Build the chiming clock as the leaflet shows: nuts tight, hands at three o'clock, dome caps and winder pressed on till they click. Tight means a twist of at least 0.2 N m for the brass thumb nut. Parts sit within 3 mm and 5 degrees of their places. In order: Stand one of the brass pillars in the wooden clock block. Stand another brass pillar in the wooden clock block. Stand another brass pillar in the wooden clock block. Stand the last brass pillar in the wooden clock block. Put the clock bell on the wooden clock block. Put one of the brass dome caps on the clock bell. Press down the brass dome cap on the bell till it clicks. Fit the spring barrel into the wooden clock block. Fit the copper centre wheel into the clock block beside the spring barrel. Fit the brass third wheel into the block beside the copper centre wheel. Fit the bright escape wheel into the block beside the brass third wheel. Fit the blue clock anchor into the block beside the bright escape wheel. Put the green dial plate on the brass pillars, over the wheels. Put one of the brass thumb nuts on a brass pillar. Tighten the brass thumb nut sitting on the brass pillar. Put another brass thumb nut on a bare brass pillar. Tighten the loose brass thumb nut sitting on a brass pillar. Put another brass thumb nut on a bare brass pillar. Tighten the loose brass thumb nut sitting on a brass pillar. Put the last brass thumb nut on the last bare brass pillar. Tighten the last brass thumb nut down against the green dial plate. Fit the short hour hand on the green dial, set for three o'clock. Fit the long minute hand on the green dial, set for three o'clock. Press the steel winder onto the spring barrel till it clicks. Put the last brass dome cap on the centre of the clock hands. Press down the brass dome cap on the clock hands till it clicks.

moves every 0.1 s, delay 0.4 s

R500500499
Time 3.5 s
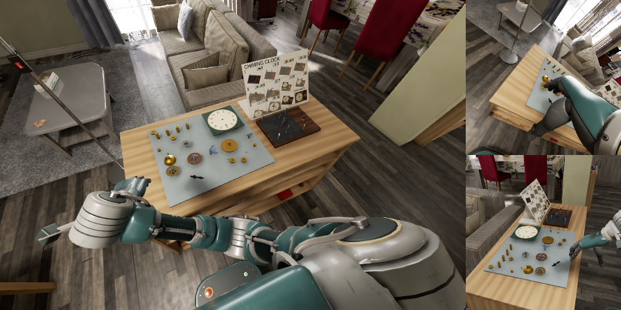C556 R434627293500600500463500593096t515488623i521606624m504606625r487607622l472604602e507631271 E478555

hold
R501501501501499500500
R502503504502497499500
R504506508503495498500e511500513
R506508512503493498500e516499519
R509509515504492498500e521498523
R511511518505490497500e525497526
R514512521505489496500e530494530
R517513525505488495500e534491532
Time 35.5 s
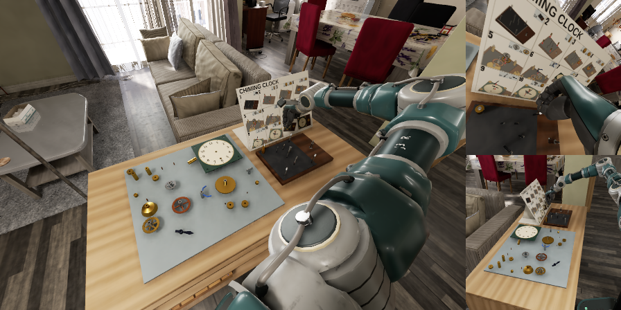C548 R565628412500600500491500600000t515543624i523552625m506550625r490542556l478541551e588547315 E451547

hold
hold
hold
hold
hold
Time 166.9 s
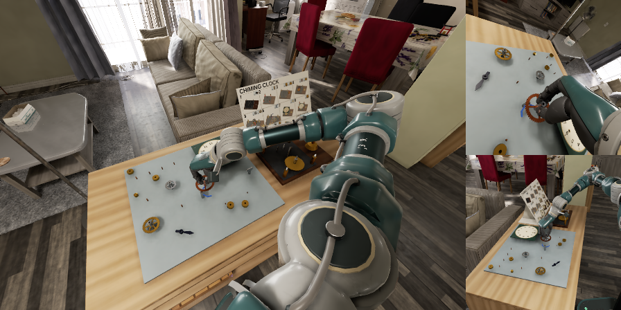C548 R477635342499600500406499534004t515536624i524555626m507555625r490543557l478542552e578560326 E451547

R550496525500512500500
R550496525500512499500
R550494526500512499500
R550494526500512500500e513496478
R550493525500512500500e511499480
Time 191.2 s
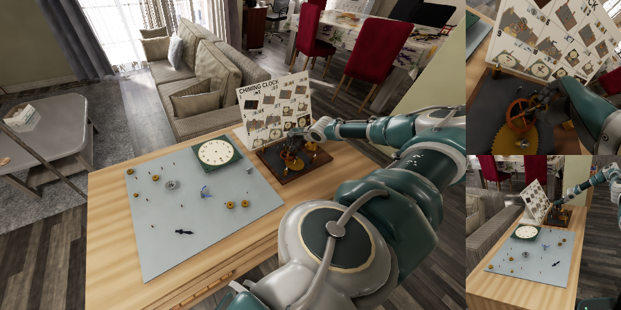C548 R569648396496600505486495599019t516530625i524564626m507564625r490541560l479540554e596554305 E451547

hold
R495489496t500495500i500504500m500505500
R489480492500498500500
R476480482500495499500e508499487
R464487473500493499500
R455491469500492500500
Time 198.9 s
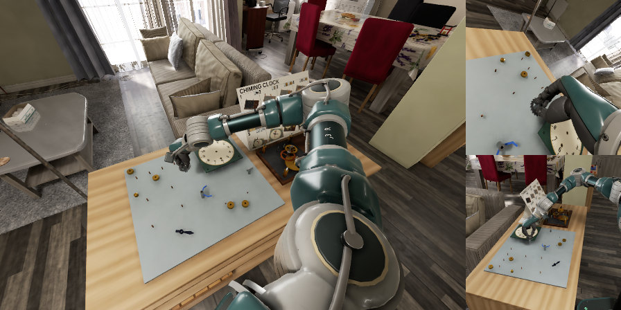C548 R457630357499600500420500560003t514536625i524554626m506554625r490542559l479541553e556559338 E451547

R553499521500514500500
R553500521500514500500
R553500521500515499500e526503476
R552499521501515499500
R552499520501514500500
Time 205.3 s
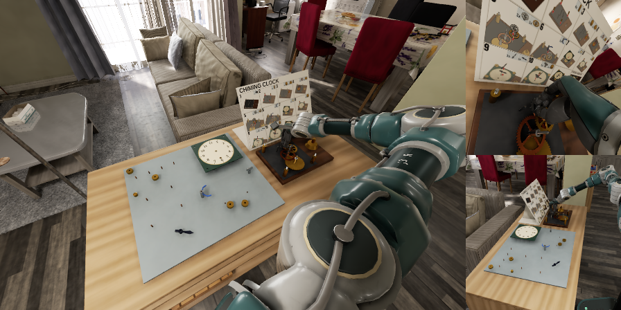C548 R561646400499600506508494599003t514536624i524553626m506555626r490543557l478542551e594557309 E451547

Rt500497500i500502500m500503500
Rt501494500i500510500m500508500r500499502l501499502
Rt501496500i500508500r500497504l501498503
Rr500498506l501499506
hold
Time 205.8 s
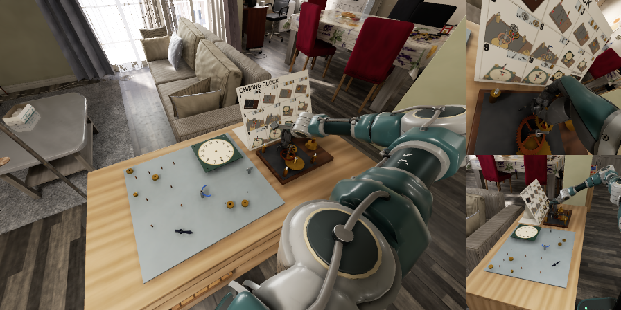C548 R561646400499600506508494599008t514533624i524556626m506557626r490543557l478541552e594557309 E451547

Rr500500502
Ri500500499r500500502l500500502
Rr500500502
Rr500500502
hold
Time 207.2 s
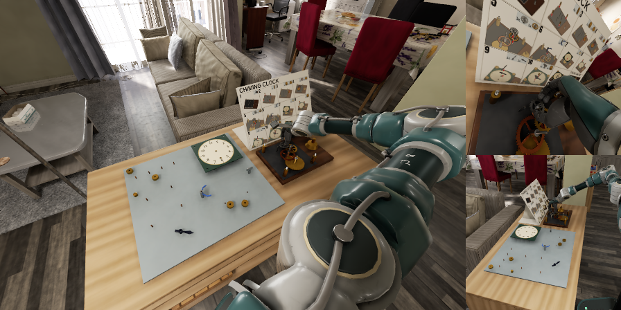C548 R561643400499600506508494599028t515525624i524568625m507569626r490540566l478539560e595557308 E451547

R456487470499488500500e501499498
R456491469499488499500e499500502
R456495469499487499500
R455497469499487500500
R455500469498488500500
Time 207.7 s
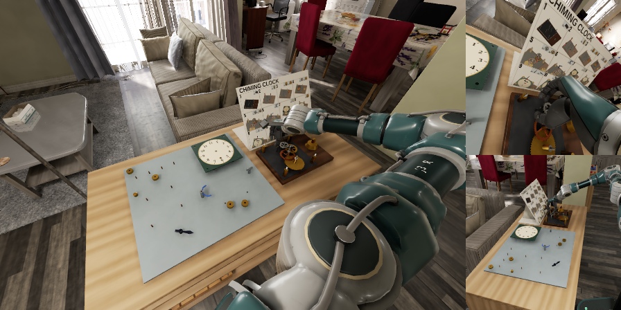C548 R544632389499600505492495600030t515524624i524570625m507570626r490540566l478539560e598556303 E451547

R455500469499488500500
R455500469499487499500
R455499469499487499500
R455499469499488500500
R456501469499488500500
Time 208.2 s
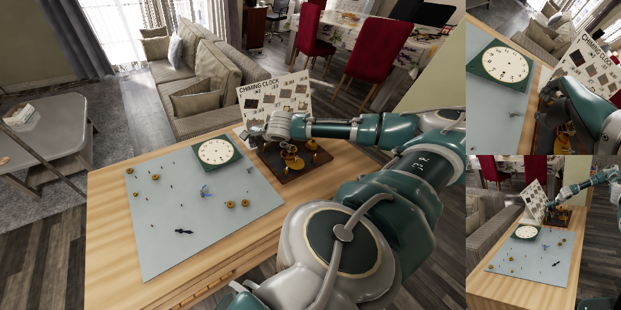C548 R523629375499600504472496596030t515524624i524570625m507570626r490540566l478539560e596556306 E451547

R456503469499488500500
R456506469499488500500
R456508469499488500500
R457510470499488500500
R459511471499488500500e466506526
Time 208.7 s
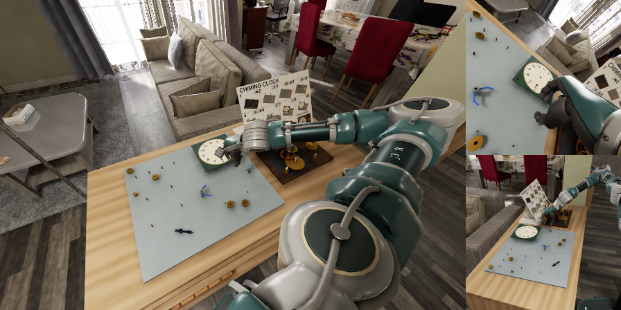C548 R498630358500600502450498587030t515524624i524570625m507570626r490540566l478539560e588557317 E451547

R467514476499490500500
R479516484500494500500
R491516491
hold
hold
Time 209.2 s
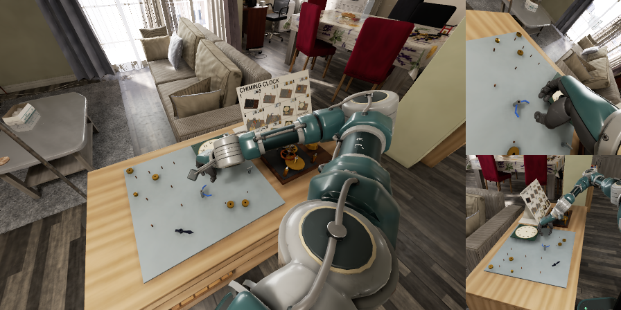C548 R476634343500600500433500574030t515524624i524570625m507570626r490540566l478539560e572561330 E451547

hold
hold
hold
hold
hold
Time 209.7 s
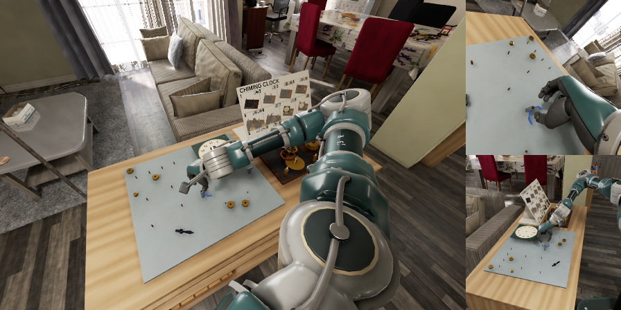C548 R471640339500600500429500571030t515524624i524570625m507570626r490540566l478539560e565563334 E451547

R500508498t500506500i500496500m500494499
R499515498
R499519498i500496500
R500517499i499500500m499500500
R500516499t501505499i499498500m499498500r500500499l501500499
R500513499t501500500i500501500m500501500r500500501l501500500
R500508499t500504499i500498500m500498500r500500499l500500499
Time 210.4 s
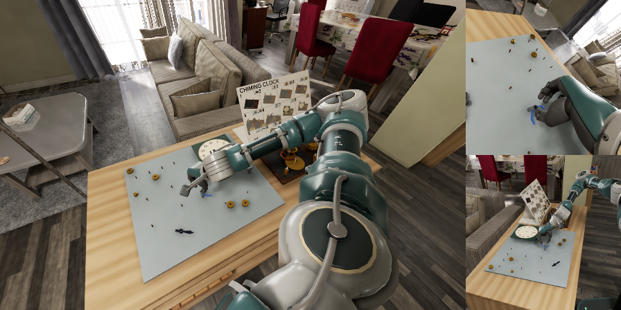C548 R470644339500600500429500571021t515529624i524566625m507565625r490540566l478539560e564564335 E451547

Rt500498500i501498500m500500501r500500501l500500501
hold
Ri500499500
hold
R500498499
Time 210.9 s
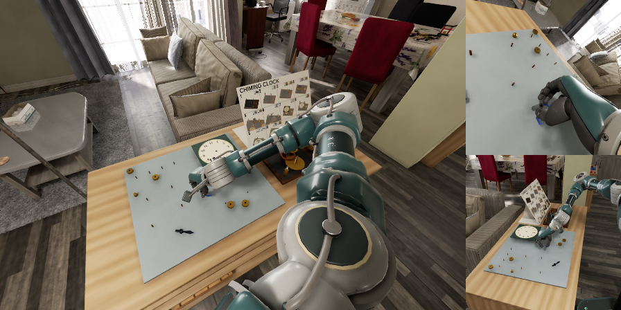C548 R471651339500600500429500571016t515533624i523565625m506563625r490540565l479539559e562566336 E451547

Rt500501500i500498500m500496499
Rt500504500i500496500m500494499
Ri500496500
Rt500503500i500496500m500495500
Rt500503500i500495500m500496500
Rt500503500i500495500m500496500
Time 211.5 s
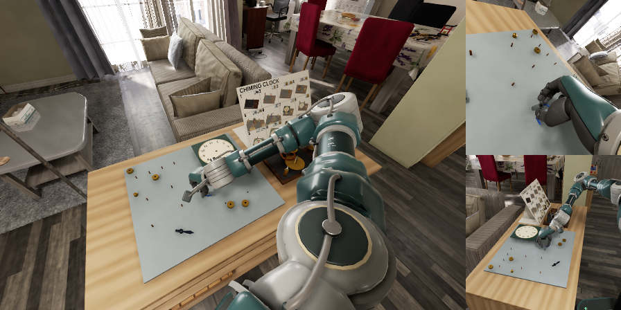C548 R470650339500600500429500571018t515531624i524563625m506564626r490540566l479539560e562566336 E451547

Rt500499500i500495500m501500500
Rt500501500i500499500m500499500
Rt500506499i499499499m500498499r500500499l500500499
Rt500508498i499499499m499497499r500500497l500500497
Rt500506498l501500497
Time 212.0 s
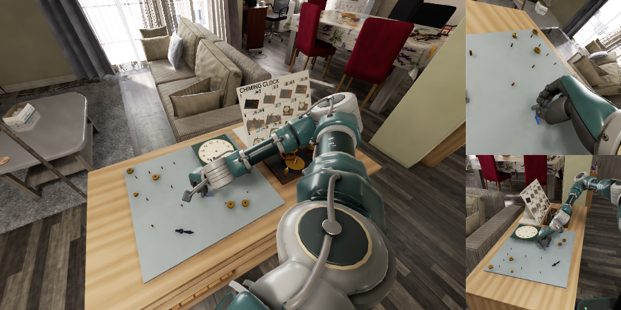C548 R470650339500600500429500571006t515535624i524556626m506556625r490540566l479539560e562566336 E451547

Rt500506498i500496499m500496498r500500497
Rr500500497l501500498
R500497499r500500497l500500498
R501488499i499497499l500500498
R504477501r500501498l500501498
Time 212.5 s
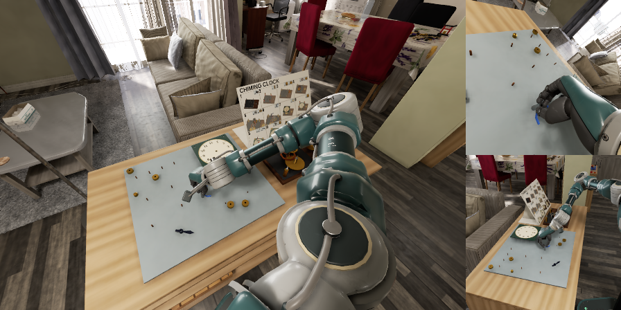C548 R470650339500600500429500571004t515536624i523556625m506555625r490540564l479539558e562566336 E451547

R515472509r500501498
R526473518l500501498
R537476525r500501499
R541479528t501507498r500501499
R543483530i499496499
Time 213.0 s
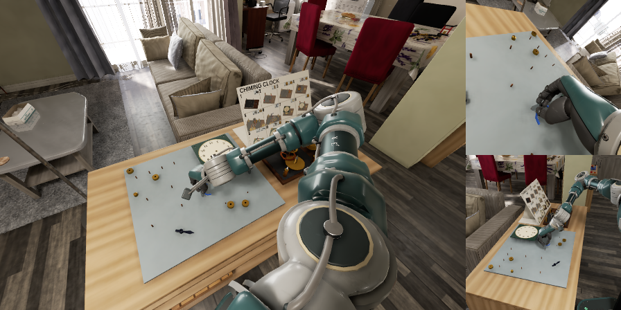C548 R471646339500600500429500571004t515536624i524555625m506555625r490540560l479540555e564565335 E451547

R544487530r499501499
R545492530e529494471
R545495530l500501499e524497473
R545498531t500508498i499496498m500496498r500501499
R546500531500501500500
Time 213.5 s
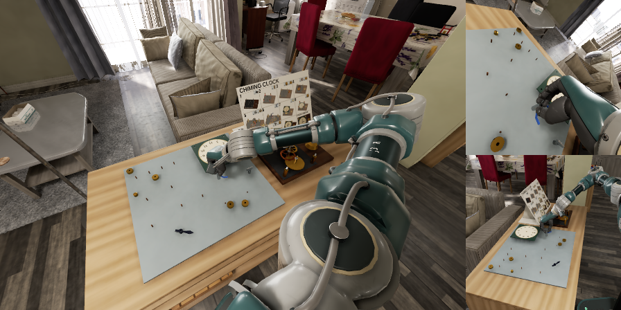C548 R489634352500600500429500571004t516536624i524555626m506555625r490542558l479541553e583558321 E451547

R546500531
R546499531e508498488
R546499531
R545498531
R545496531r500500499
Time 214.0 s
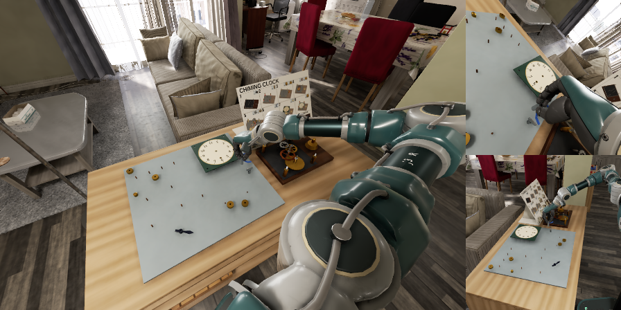C548 R512632368500600500430500571004t516536624i524554625m507555625r490543557l478542552e594556309 E451547

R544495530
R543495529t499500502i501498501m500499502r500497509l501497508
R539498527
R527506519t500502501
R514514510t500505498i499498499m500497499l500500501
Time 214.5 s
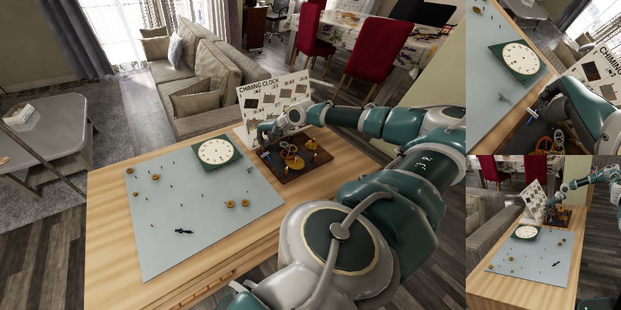C548 R533631383500600500430500572000t516541623i523552624m506552624r490543557l478542552e597555305 E451547

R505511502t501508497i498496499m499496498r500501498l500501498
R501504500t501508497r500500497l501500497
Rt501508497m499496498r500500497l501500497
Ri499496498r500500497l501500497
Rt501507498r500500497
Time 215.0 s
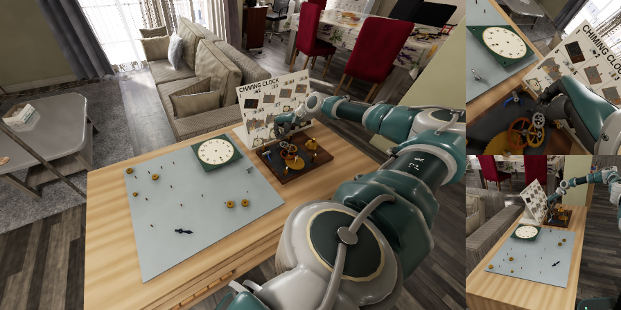C548 R552632396500600500430500572000t515541625i524551625m507551626r490540566l479539559e595558307 E451547

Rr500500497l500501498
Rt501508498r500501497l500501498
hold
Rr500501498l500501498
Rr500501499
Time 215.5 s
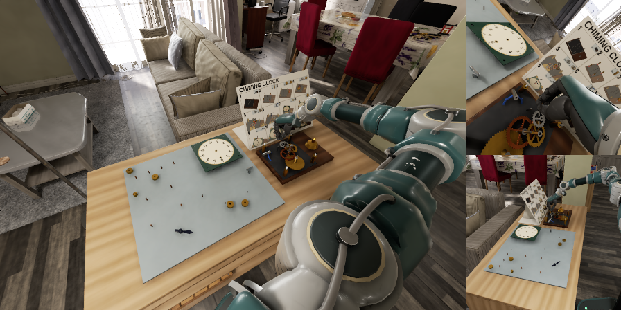C548 R553634397500600501430500572000t515542624i523550625m506550625r490540561l479539555e595558307 E451547

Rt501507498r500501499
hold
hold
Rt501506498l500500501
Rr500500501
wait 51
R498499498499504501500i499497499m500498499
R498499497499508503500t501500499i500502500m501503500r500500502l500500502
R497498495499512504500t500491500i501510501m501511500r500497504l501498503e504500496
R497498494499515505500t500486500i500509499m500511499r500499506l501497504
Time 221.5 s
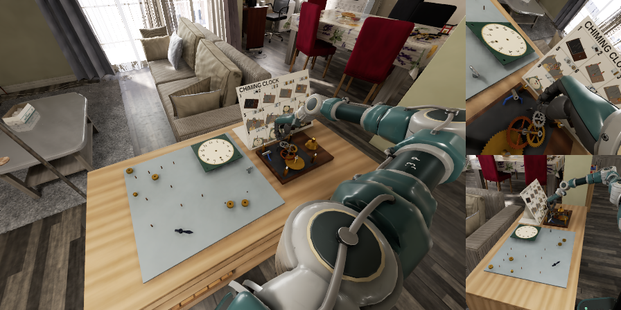C548 R553634397500600501430500572000t515542625i523550625m506550625r490542558l478541553e595558307 E451547

R496499494498517505500i500512500m500511500l501498503
R497500494498518505500r500501503l500500502
R496499495498518506500r500500502
R496499494498518506500i500501500l500500501
R496500495498518506500l500500502
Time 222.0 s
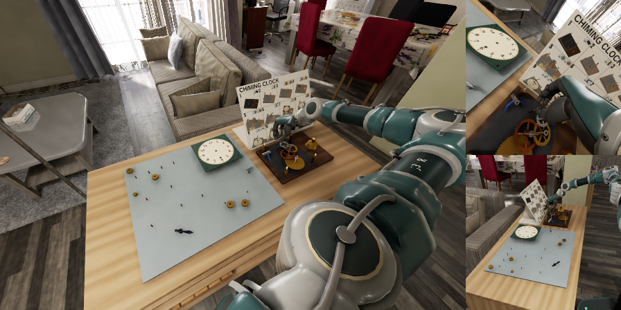C548 R552634395494600499445497583012t515533624i524559625m506561625r490540563l479538557e596557305 E451547

R497501494498517505500
R497501495498517505500
R496501495498518506500e500498500
R495502493498518506500e502504498
R495503492498518506500
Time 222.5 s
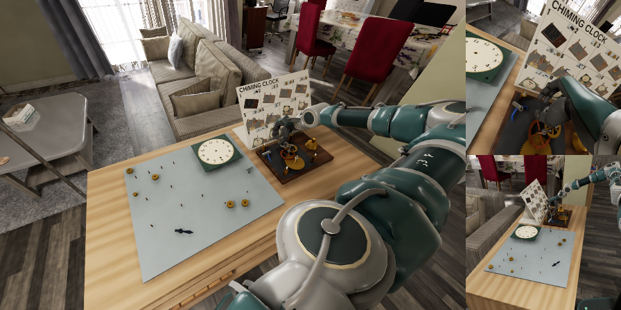C548 R550634393483599499473496596022t515528624i524565625m506565625r490540566l479539559e597551304 E451547

R494505492498518506500
R494507493498518506500
R494508493498517505500
R495508494499516505500
R496507495499513504500
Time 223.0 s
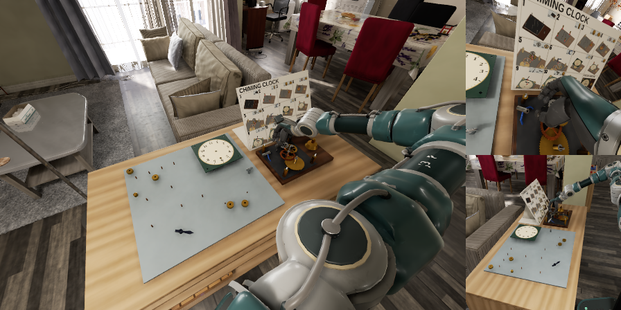C548 R548636390473596502504499600022t515528624i524565625m506565625r490540566l479539560e598551302 E451547

R497505496499510503500
hold
hold
hold
hold
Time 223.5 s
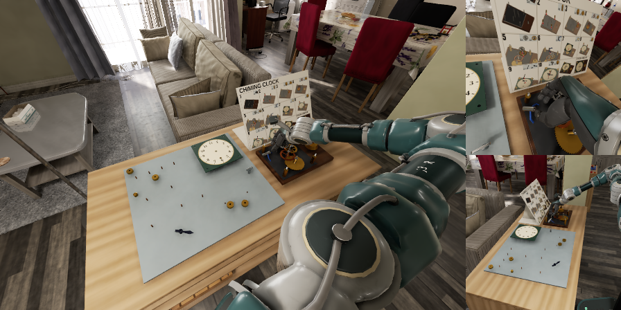C548 R545640388466594507530503595022t515528624i524565625m506565625r490540566l479539560e599555302 E451547

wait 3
R497507499500501500500t500503500i500499500m500499500
R494514499t500507498i500497499m500497499r500500498l500501498
R493516500t500502500i500499500m500499500r499500500l501500500
R494514500t500498500
R495512500501500500500t500497501r500500501l500500501
R495510500
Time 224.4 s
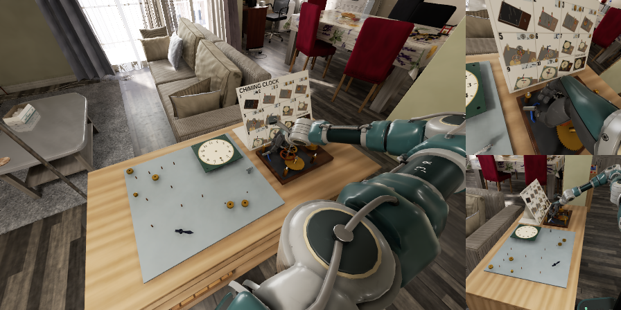C548 R545641388465593508533504594021t515529624i524565625m506565625r490540566l479539560e598556302 E451547

hold
R499502499
hold
hold
Rt500503500i500497500m500498500
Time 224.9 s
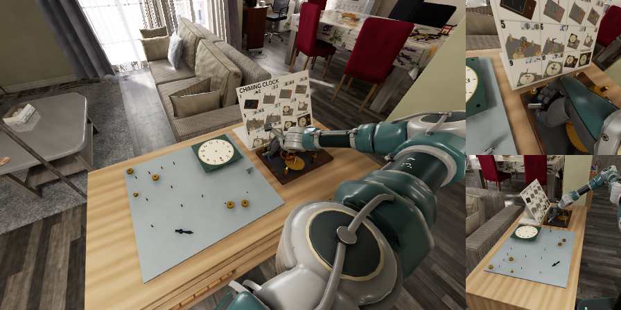C548 R542648388465593509533504594019t515530624i524564625m506564625r490540566l479539560e596558307 E451547

Rt500505500i500495500m500496500
Rt499500500i500495500m500496500
Rt500498500i500495500m500495500
Rt500498500i500494500m500495500
Ri500494500m500495500
Ri500497500m500495500
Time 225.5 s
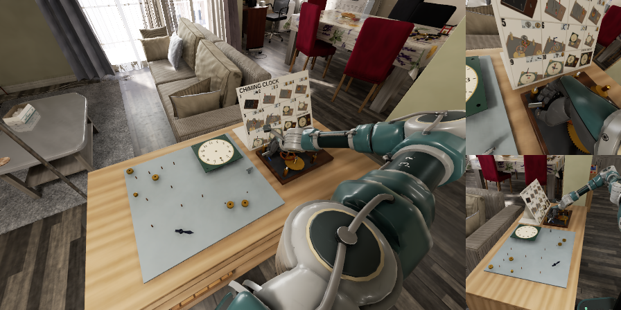C548 R542649388465593509533504594014t515532624i524561625m506562625r490540566l478539560e595559307 E451547

Ri500500499m500495500
Rt500504499i499496499m500500499
Rt500507499m500500499r500500498l501500498
Rt500507498i499495499r500500497
Ri499495498m500498499r500500497l501500497
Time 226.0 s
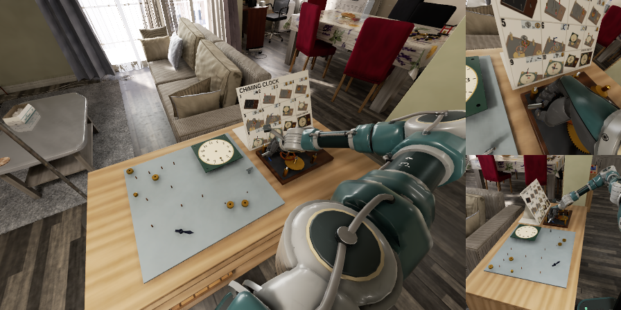C548 R542649388465593509533504594010t515530625i524555626m506554625r490540566l478539560e595559307 E451547

Ri499494498r500500497
Rt500505499r500500497l500500498
R500498499t500506499l500500498
R500495499r500501498l500501498
R499493499t500507499
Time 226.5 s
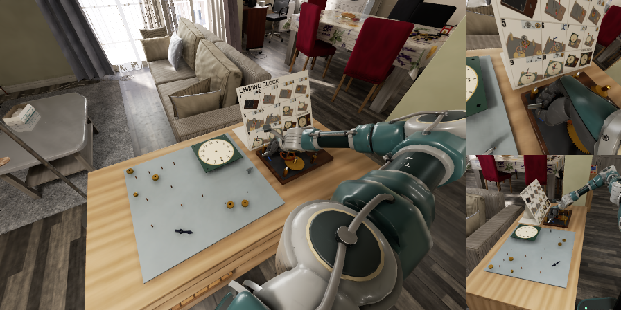C548 R542649388465593509533504594006t515532624i524554626m506553625r490540563l479539557e595559307 E451547

R499491499m499498500r500501498l500501499
R499489499t502507498l500501499
R499488499t502505499r499501499
R499491499
hold
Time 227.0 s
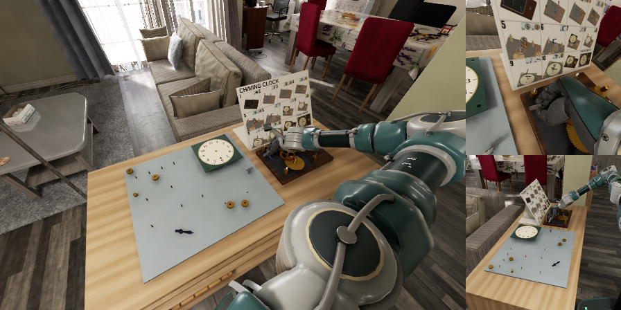C548 R542648388465593509534504594005t514533624i524553626m507553624r490541560l479540554e596558306 E451547

hold
hold
hold
hold
hold
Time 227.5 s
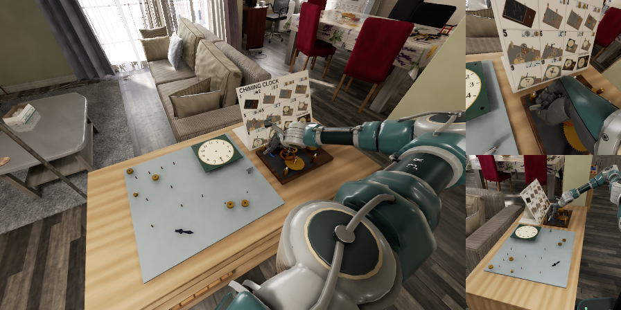C548 R542644388465593509533504594004t514533625i524553626m506552625r490542559l478541553e597557305 E451547

R500491499
R501484500500500499500e503499495
R502483501500497494500e502498496
R502487502500494490500
R503491504500491486500
R504492505501490484500t503506498m501499499
R505493506501490483500
R507494507501490483500
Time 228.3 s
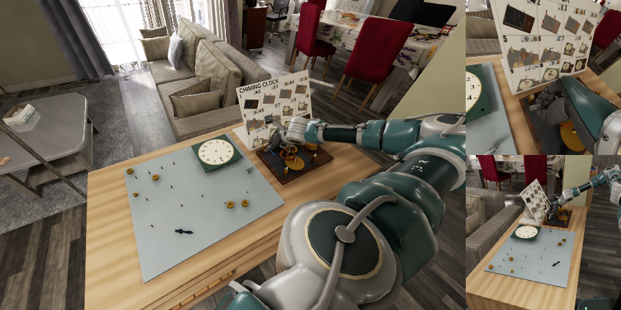C548 R543639389468594509532502595004t514533625i524553626m506552625r490542559l478541553e598557303 E451547

R508497508501490483500
R509499508501490483500
R509499508500490484500
R509499507500491485500
R506501505501493488500
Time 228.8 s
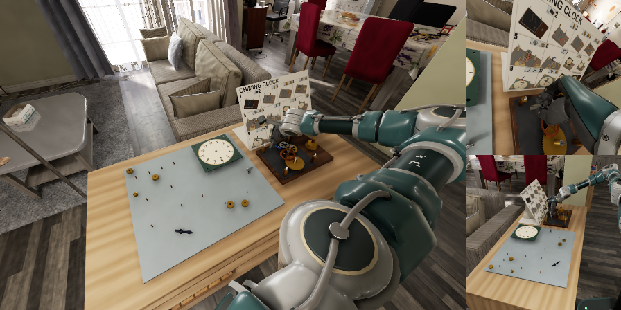C548 R546635392494600506516495599004t515533624i524553626m507552624r490542559l478541553e596555306 E451547

R504503503501496492500
hold
R500501499500499499500
hold
Rt501506498i498495498m499499500
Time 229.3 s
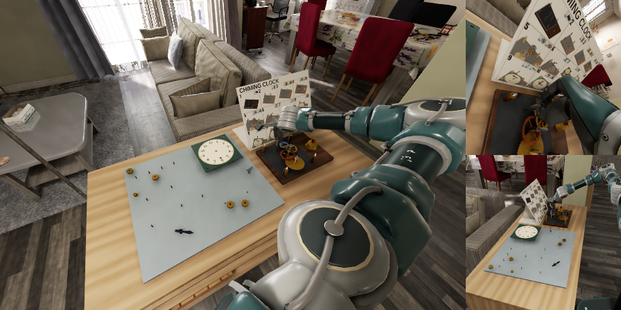C548 R552635396519598508498492600004t515533624i524553626m507552624r490542559l478541553e593554310 E451547

R500499499
Ri498494498
hold
Rt502507498r500501499l500500499
hold
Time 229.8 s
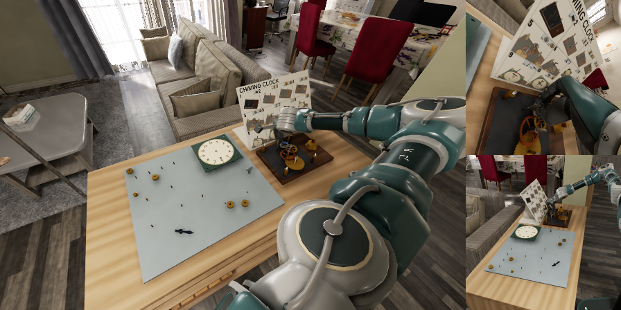C548 R552636396522597508496492600004t515533624i524553626m507552624r490542559l478541553e592554311 E451547

hold
R500500499502498500500
R500501498504495501500r500500499
R501502498505494501500
R501501498505495501500
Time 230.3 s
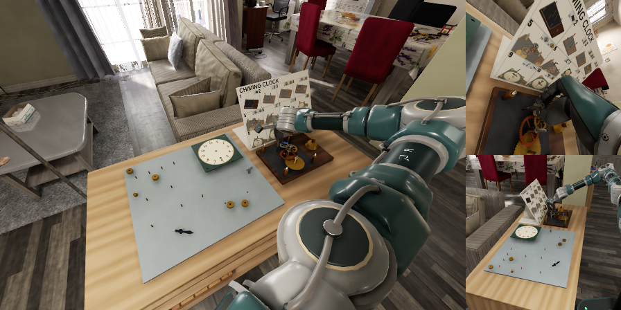C548 R552636396522597508496492600004t515533624i524553626m506552625r490542558l478541553e592554311 E451547

R501501498t501507498l501500499
hold
R499499499501499500500
R499499499
R500502499
